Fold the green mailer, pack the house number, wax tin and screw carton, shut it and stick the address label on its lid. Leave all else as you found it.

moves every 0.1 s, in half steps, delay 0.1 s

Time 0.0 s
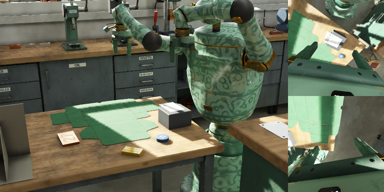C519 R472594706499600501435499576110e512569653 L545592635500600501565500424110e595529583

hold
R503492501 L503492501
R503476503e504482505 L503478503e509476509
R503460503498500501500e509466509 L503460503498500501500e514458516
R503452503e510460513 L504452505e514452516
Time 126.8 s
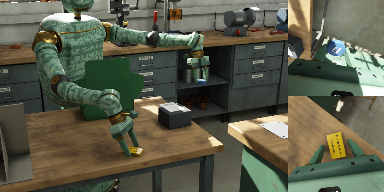C519 R490659550538591486465500406074e412605603 L575628682512597477588500547054e516581745

hold
R500500500500502500460
R498500501500502500460
R498498501500500500460
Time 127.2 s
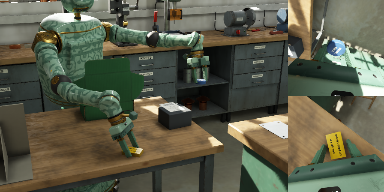C519 R490660549538591486465500406048e413606603 L575628682512597477588500547054e516581744

R498498501500500500490
R500498500500500500490
R500498500500500500490
hold
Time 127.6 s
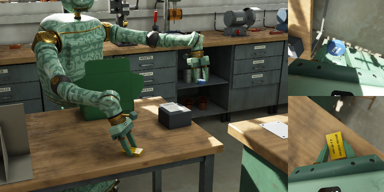C519 R490660549538591486465500406043e413606603 L575628682512597477588500547054e516581744

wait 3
R498450501
R498402501
R498380501
R499390503
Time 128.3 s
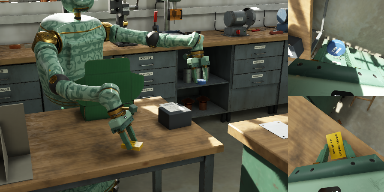C519 R490650549538591485464500407043e411604601 L575628682512597477588500547054e516581744

R499430503
R498472501
hold
R500498500
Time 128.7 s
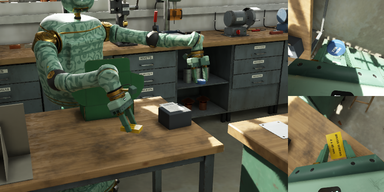C519 R490635550538591485464500407043e411599599 L575628682512597477588500547054e516581744

hold
B498503494
B494508483
B490515470
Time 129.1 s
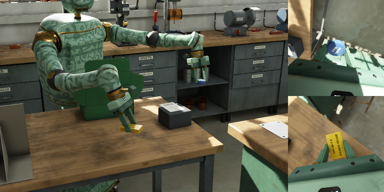C519 R489635549538591485464500407043e410599600 L575629682512597477589500546054e516581744

B486521458
B482526447
B480529440
B478534432
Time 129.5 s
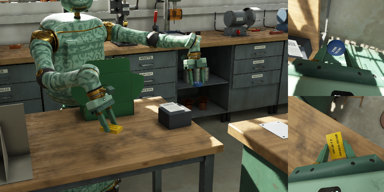C519 R466635549536591481453500412043e394599609 L568629670509597476593500536054e516581740

B477536427
B476538423
B476538425
B476538425
